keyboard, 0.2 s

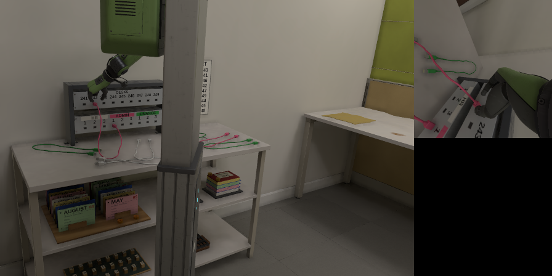R -498 361 1667, -19 74 64, -86 18 -47, 17, tips 16 25 125, 15 69 126, 6 44 74, -10 40 66. Base. Camera 1352, 2 30 95, 100 -7 0

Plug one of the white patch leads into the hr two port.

> d4 r4 s5 i2 e2 l1
